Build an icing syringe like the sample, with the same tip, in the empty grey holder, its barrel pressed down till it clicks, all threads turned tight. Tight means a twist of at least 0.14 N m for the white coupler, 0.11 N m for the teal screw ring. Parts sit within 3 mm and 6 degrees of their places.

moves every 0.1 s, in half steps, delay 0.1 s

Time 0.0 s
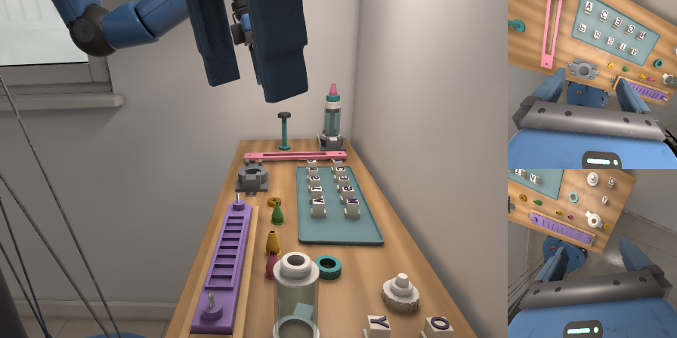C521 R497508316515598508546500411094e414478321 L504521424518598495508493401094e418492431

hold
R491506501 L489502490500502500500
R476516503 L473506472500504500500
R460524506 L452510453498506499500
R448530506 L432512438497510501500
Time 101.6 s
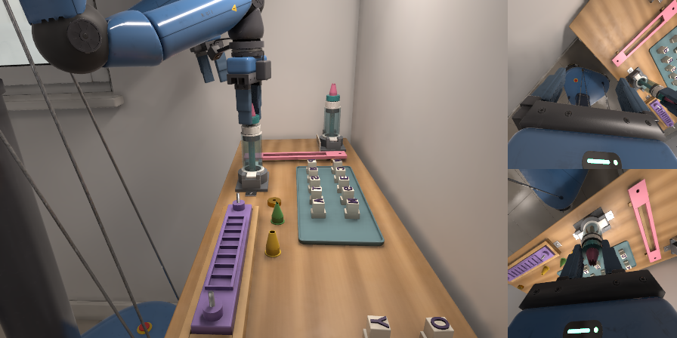C521 R494541426499600500559500581036e437496373 L472525486519598500552490415094e388496467

R501502498499602497500
R501502498500602500500
R500502500500602500500
R500502500500602500500
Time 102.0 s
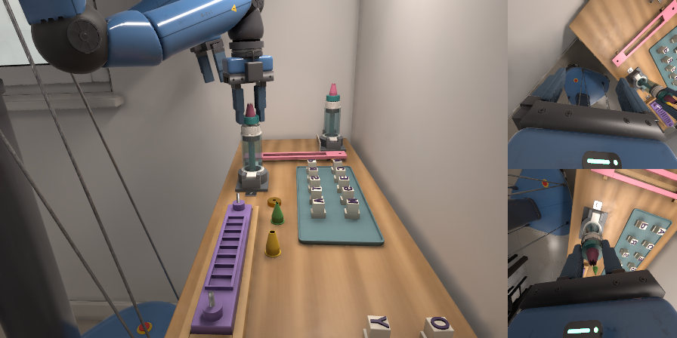C521 R494541426500600500599500516036e436496372 L472525486519598500552490415094e388496467

R501502498500602500500
R501502498500596500510
R501502498500560500500
hold
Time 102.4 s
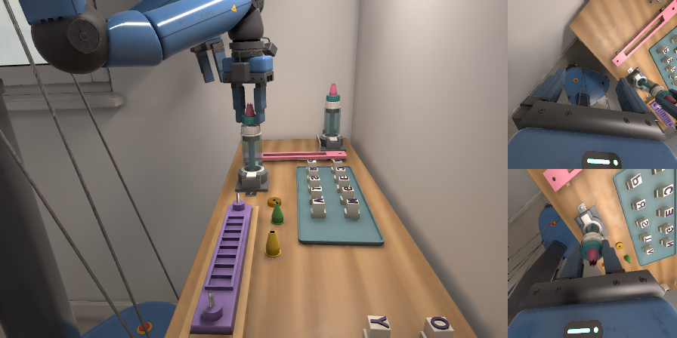C521 R495541426500600500585500447036e436496372 L472526486519598500552490415094e388496467

hold
R500500500
hold
hold
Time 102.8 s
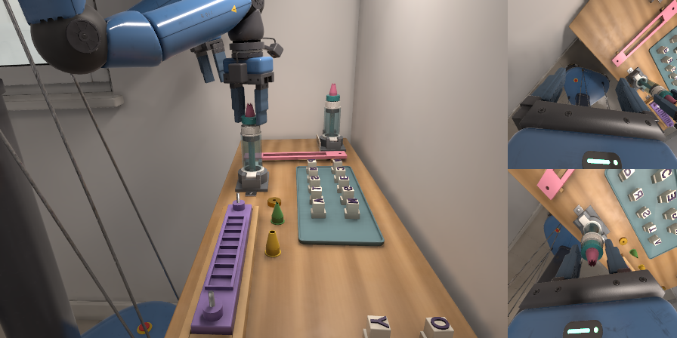C521 R495541425500600500583500444046e436496372 L472525486519598500552490415094e388496467

hold
R498500499500458500500
R500500500500414500500
R500500500500398500500
R500498500500398500500
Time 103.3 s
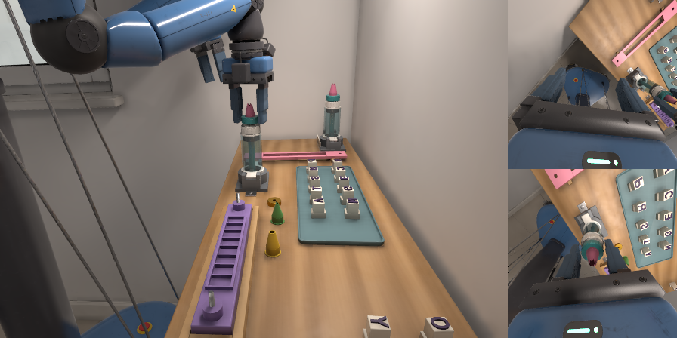C521 R495541426500600500599500483046e436496372 L472525486519598500552490415094e388496467

R500498500500398500500
R500500500500398500500
R498500499500398500500
R498500499500398500500
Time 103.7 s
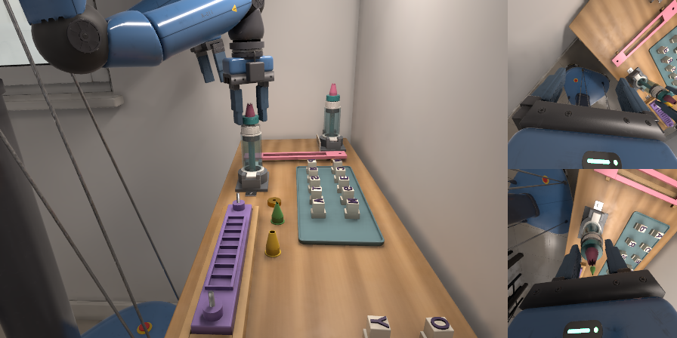C521 R495541426500600500582500557046e436496372 L472525486519598500552490415094e388496467

R500498500500398500500
R500498500500400500500
R500500500500398500500
R500500500500398500500
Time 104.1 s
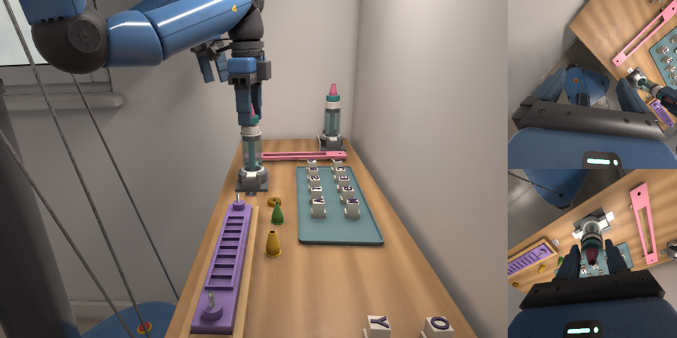C521 R494541426500600500518500598046e436496372 L472525486519598500552490415094e388496467

R500500500500398500500
R500498500500398500500
R500500500500398500500
R500500500500398500500
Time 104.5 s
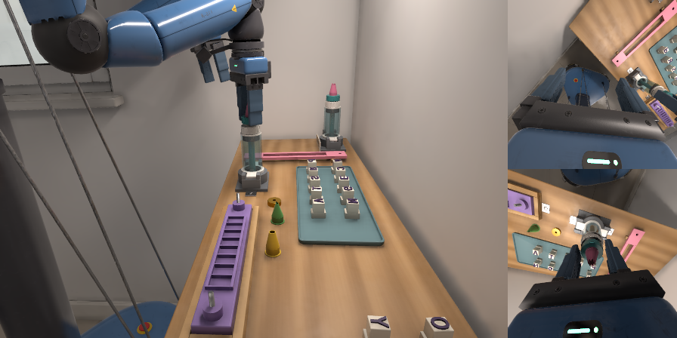C521 R494541426500600500444500583046e436496372 L472525486519598500552490415094e388496467

R500500500500400500500
R500498500500398500500
R500498500500398500500
R500500500500398500500
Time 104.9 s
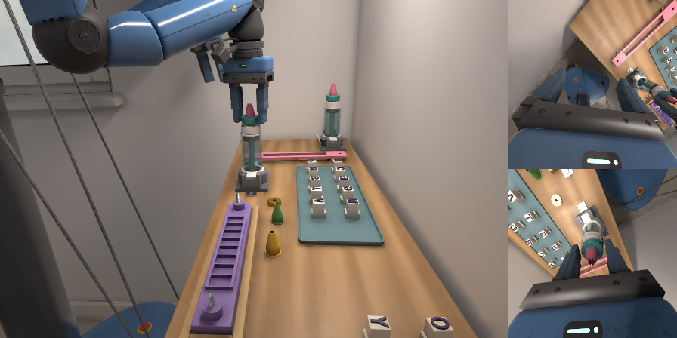C521 R495541426500600500402500519046e436496372 L472525486519598500552490415094e388496467

R500500500500398500500
R500498500500398500500
R498498499500398500500
R498500499500400500500
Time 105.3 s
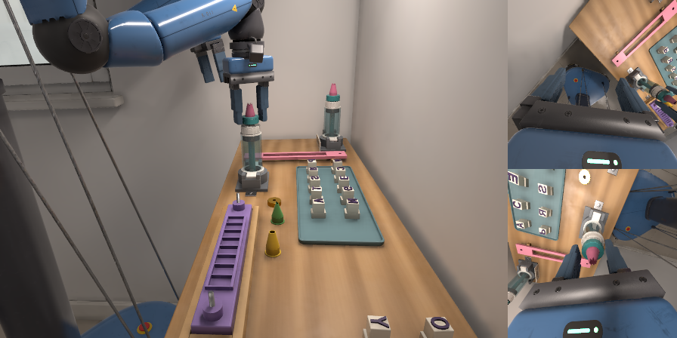C521 R495541426500600500417500445046e436496373 L472525486519598500552490415094e388496467

R500500500500400500500
R500500500500398500500
R500500500500398500500
R500500500500406500486
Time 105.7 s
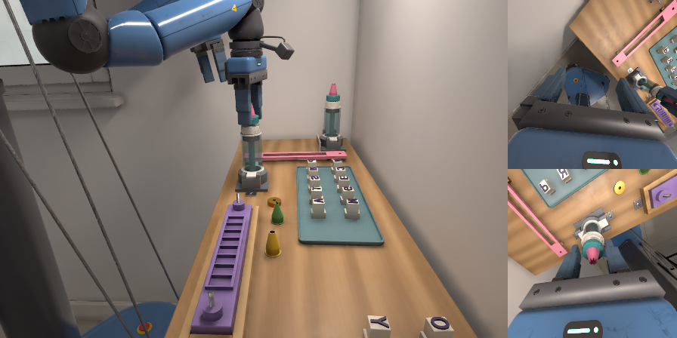C521 R494541426500600500479500402046e436496373 L472525486519598500552490415094e388496467

R500500500500442500500
R500500500502480501500
hold
R501498498500500500500
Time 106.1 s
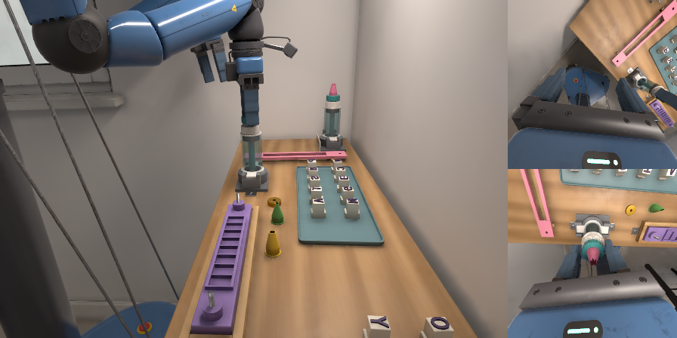C521 R495541426500600500515500401046e436496372 L472525486519598500552490415094e388496467

hold
R500500500
hold
hold
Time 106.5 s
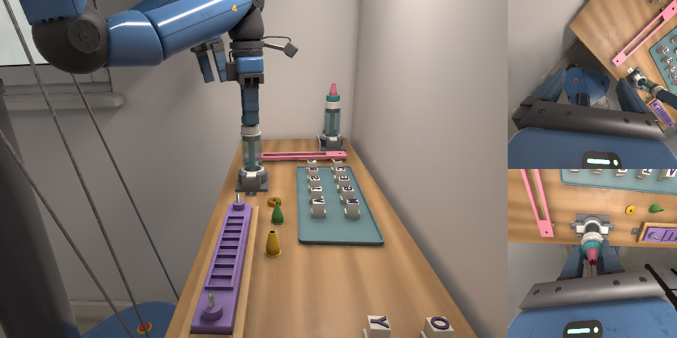C521 R495541425500600500515500401036e436496372 L472525486519598500552490415094e388496467

R500502500500544500500
R500502500500586500495
R499502502500600500500
R499504502500602500500
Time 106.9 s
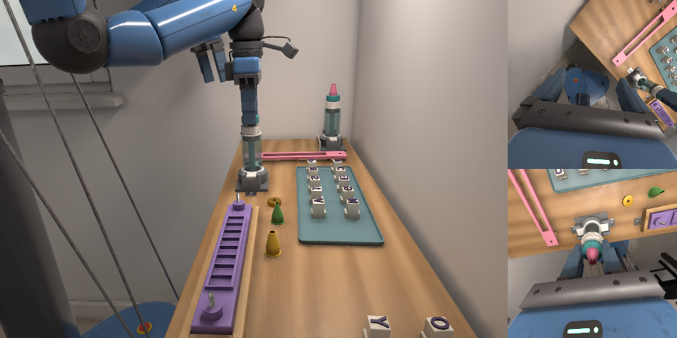C521 R495541425500600500474500403036e436496372 L472525486519598500552490415094e388496467

R499504502500602500500
R499504502500604500500
R499504502500604500500
R499504502500602500500
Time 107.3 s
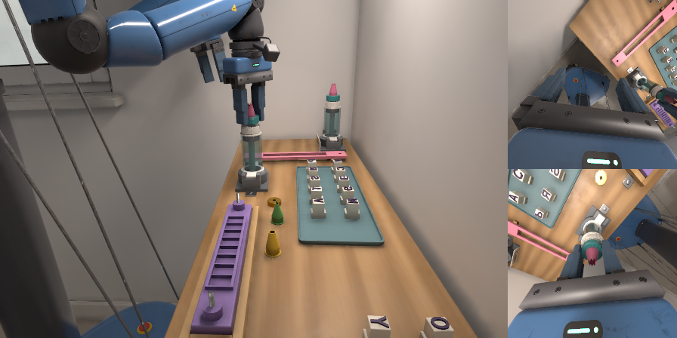C521 R495541425500600500413500450036e436496372 L472525485519598500552490415094e388496467

R499504502500602500500
R499504502500602500500
R499504502500602500500
R501504503500604500500
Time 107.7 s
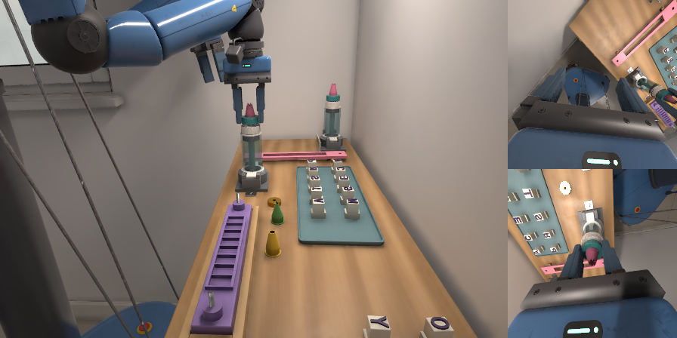C521 R494541425500600500403500525036e436496372 L472525485519598500552490415094e388496467

R501504503500604500500
R501504503501604498500
R501504503500602500500
R501504503500602500500
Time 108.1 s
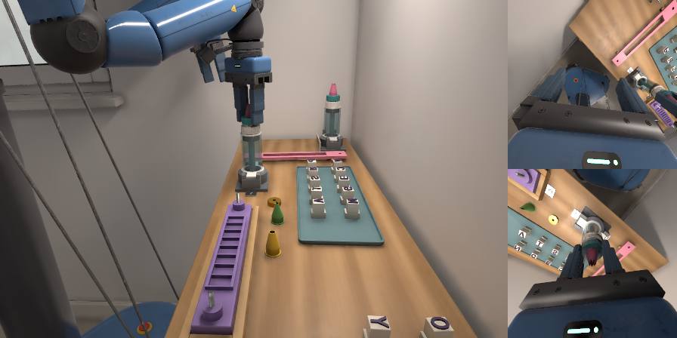C521 R494541425500600500449500586036e436496372 L471525485519598500552490415094e388496467

R502504501498602499500
R502504501500602500500
R502504501500604500500
R502504501498604499500
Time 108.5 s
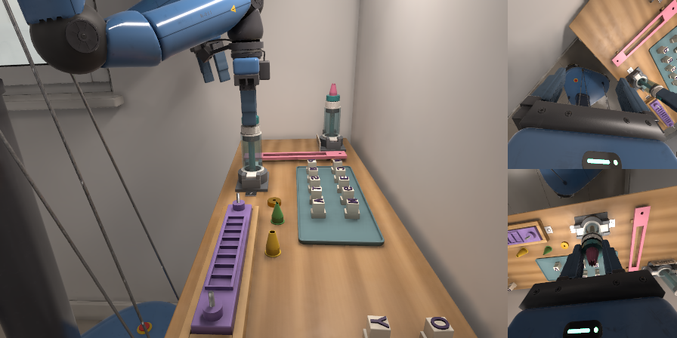C521 R494541425500600500523499597036e436496372 L471525486519598500552490415094e388496467

R502504501500602500500
R502504501500602500500
R502504501500604500500
R500504500500604500500
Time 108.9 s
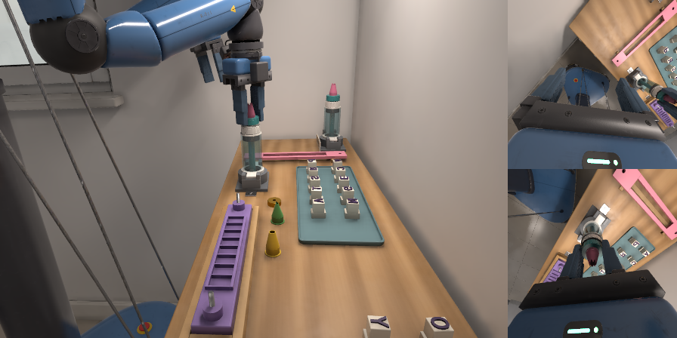C521 R494541426500600500585500553036e436496372 L471525486519598500552490415094e388496467

R500504500500604500500
R500504500500602500500
R500504500502602501500
R500504500502596501510
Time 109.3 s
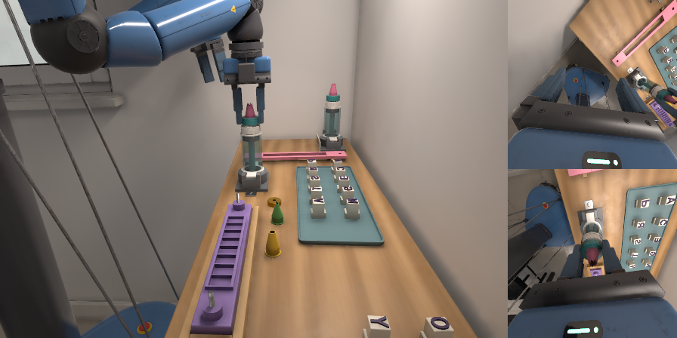C521 R494541426501600500598499478036e436496372 L472525486519598500552490415094e388496467

R500504500500560500500
R500504500499520502500
hold
hold
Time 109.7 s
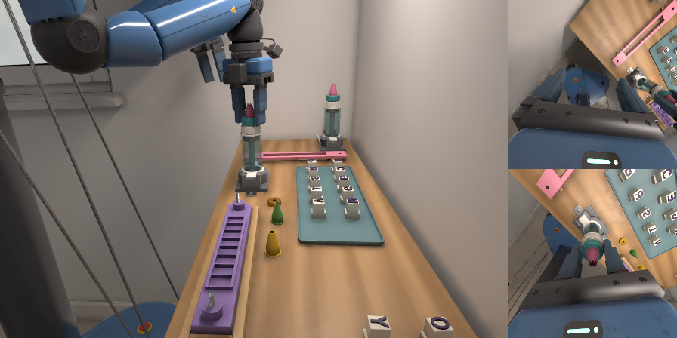C521 R494542426500600500583500445046e436496372 L472526486519598500552490415094e388496467

hold
hold
R498500499501458498500
R498500499501414498500
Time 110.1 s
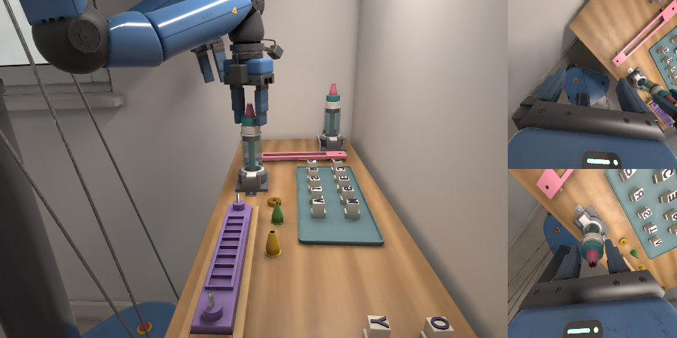C521 R494542425500600500590500456046e436496372 L472525486519598500552490415094e388496467

R500498500500400500500
R502498501500398500500
R500500500500398500500
R500500500500398500500
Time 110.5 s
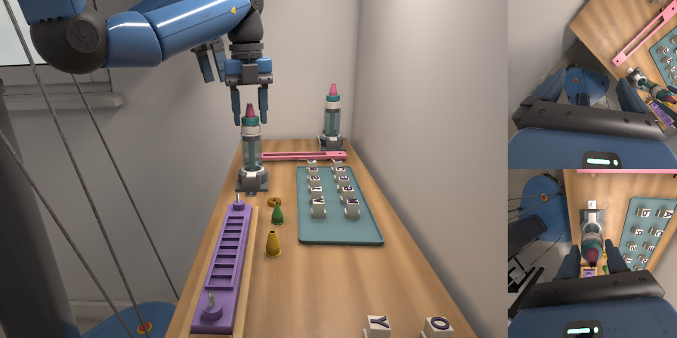C521 R494542425500600500595499531046e436496372 L472525486519598500552490415094e388496467

R500498500500398500500
R500498500500398500500
R498500499500398500500
R500500500500398500500
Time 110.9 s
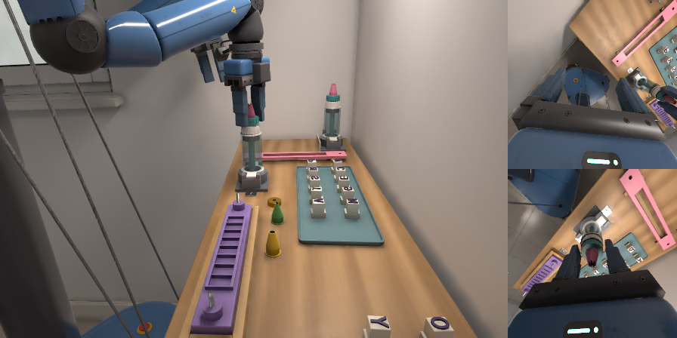C521 R494542425500600500546499589046e436496372 L472525486519598500552490415094e388496467

R500498500500398500500
R500498500498398499500
R500500500498398499500
R500500500500398500500
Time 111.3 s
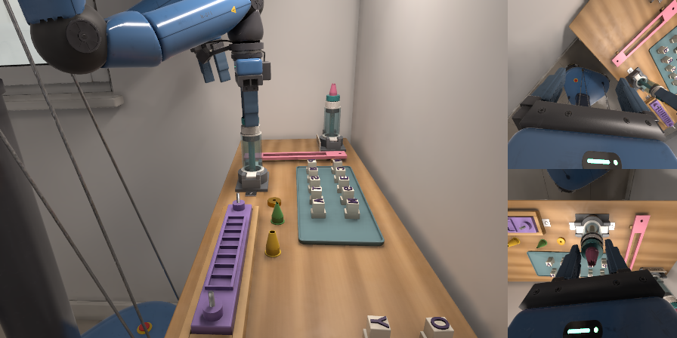C521 R494542426500600500470500595046e436496372 L472525486519598500552490415094e388496467

R500498500500400500500
R498498499500400500500
R498500499500398500500
R500500500500398500500
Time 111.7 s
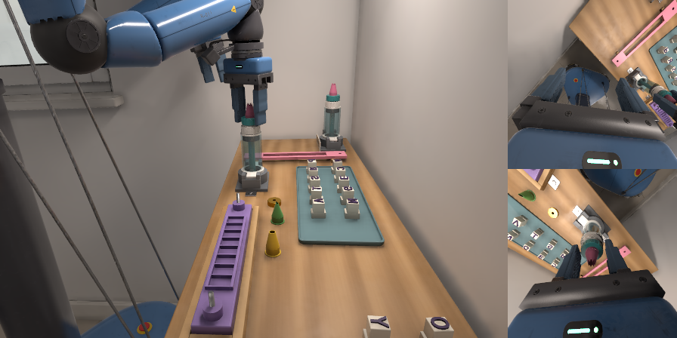C521 R494541425500600500412500547046e436496372 L472525486519598500552490415094e388496467

R500500500500398500500
R500498500500398500500
R500500500500398500500
R500500500500398500500
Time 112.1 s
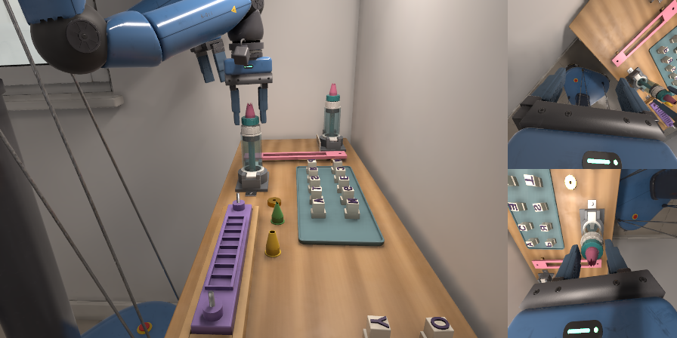C521 R494541426500600500404500471046e436496372 L472525486519598500552490415094e388496467

R500500500501398498500
R500498500501398498500
R500498500500398500500
R500500500500398500500
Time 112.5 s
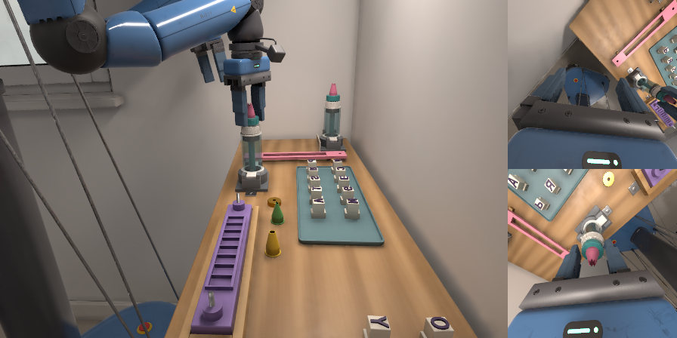C521 R494541426500600500452500412046e436496372 L472525486519598500552490415094e388496467

R500500500500400500500
R498500499498408499486
R500500500500442500500
R500500500500478500500
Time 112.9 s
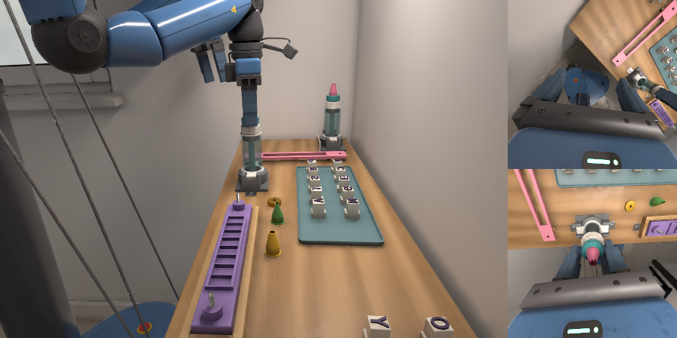C521 R494541426500600500513500401046e436496372 L472525486519598500552490415094e388496467

hold
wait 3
R500498500500500500495
hold
hold
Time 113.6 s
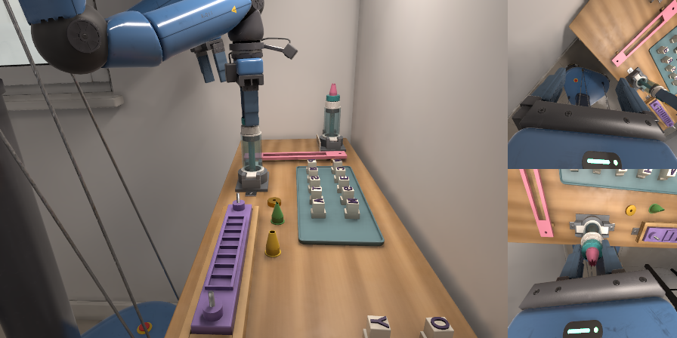C521 R494541425500600500515500401036e436496372 L472526486519598500552490415094e388496467

R500500500500546500500
R500500500500592500500
R500502500500608500500
R500502500500610500500
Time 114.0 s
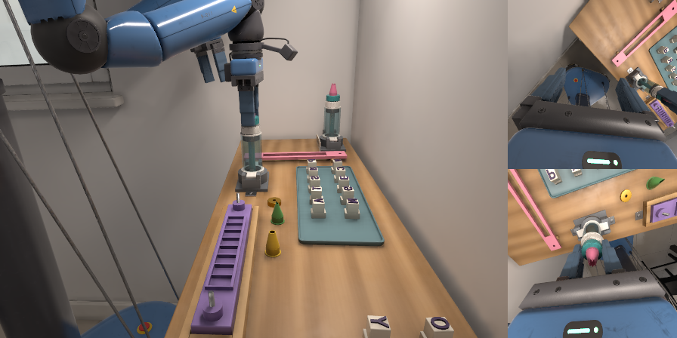C521 R494541425500600500461500408036e436496372 L472525486519598500552490415094e388496467

R500502500500610500500
R500502500500608500500
R500502500500608500500
R500502500500610500500
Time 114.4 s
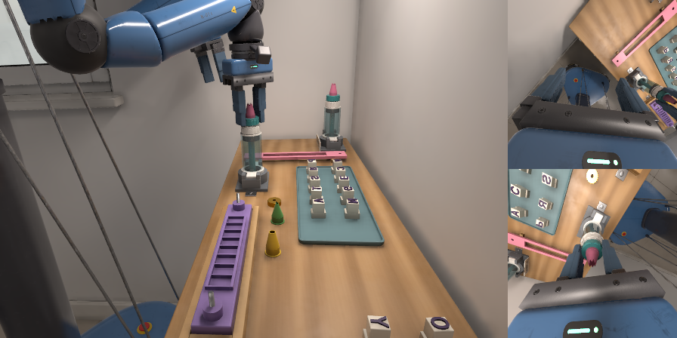C521 R494542425500600500406500467036e436496372 L472525486519598500552490415094e388496467

R500502500500610500500
R500502500500608500500
R500502500500608500500
R500502500500610500500
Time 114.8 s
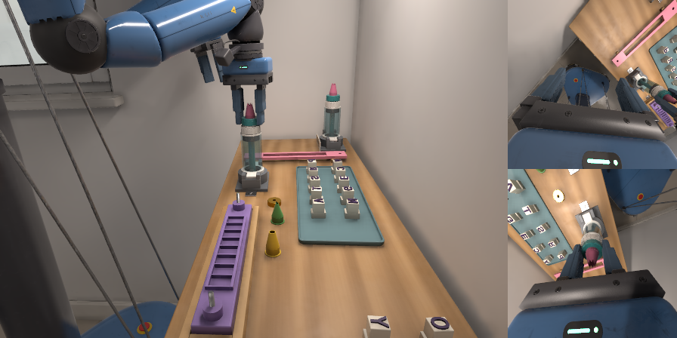C521 R494542425500600500412500547036e436496372 L472525486519598500552490415094e388496467

R500502500500610500500
R500502500500608500500
R500502500500608500500
R500502500500610500500
